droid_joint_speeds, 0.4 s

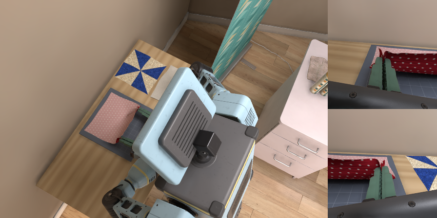R joints 72 44 -118 122 -43 -98 -82, 428 -205 78, 99 -7 -13, -3 -95 30, 2. L joints 65 6 -107 101 -35 -107 -88, 425 -21 78, 99 7 -15, 4 -98 -17, 4. Torso joints 472. Base. Camera 120 364 1594, 12 -38 -91, -87 -48 8

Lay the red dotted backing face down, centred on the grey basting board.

[-0.05, 0.00, -0.04, 0.02, -0.09, -0.05, 0.01, 0.64, -0.12, 0.03, 0.04, 0.04, -0.14, -0.01, -0.07, 0.64, -0.001, 0.000, 0.000, 0.000]
